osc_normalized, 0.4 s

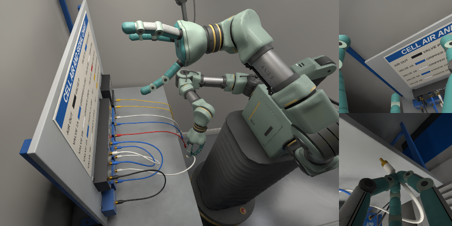R 417 1 958, 18 29 -94, -19 95 26, 0, tips 0 -1 145, 6 6 148, -7 3 148. L 655 41 1535, 98 0 -17, 0 -100 0, 142, tips 0 82 147, 71 -41 147, -71 -41 147. Base. Camera 675 392 1732, -20 -64 -74, -97 21 8

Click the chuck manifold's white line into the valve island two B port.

[0.219, -0.082, 0.320, -0.266, -0.295, 0.264, 0.10, 0.000, 0.000, 0.000, 0.000, 0.000, 0.000, 0.000, 0.000, 0.000, 0.000, 0.000, 0.000, 0.000, 0.000, 0.000, -1.00, 0.000, 0.000, 0.000, 0.000, 0.000, 0.000, 0.000, 0.000, 0.000, 0.000, 0.000, 0.000]
